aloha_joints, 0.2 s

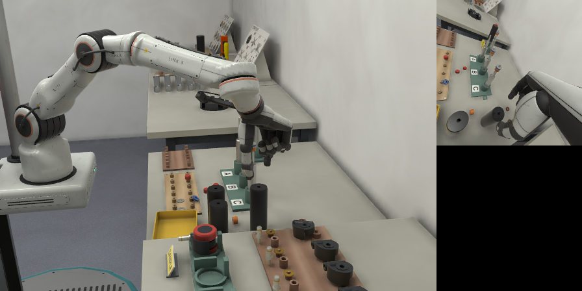R joints 38 44 57 -113 -96 115, 669 -310 195, 0 1 -100, 66 75 1, 45, tips 22 20 177, 21 112 178, 9 62 105, -14 57 93, -30 56 84. Torso joints 397. Base. Camera 425 -1483 701, 11 93 -35, 99 -13 -3
[0.671, 0.769, 0.990, -1.969, -1.675, 2.001, 0.33, 0.022, 0.020, 0.177, 0.021, 0.112, 0.178, 0.009, 0.062, 0.105, -0.014, 0.057, 0.093, -0.030, 0.056, 0.084, 0.397, 0.000, 0.000, 0.000]

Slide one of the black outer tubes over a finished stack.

[0.669, 0.774, 1.000, -1.983, -1.652, 1.982, 0.30, 0.022, 0.023, 0.177, 0.021, 0.109, 0.178, 0.009, 0.062, 0.105, -0.014, 0.058, 0.093, -0.030, 0.056, 0.084, 0.397, 0.000, 0.000, 0.000]
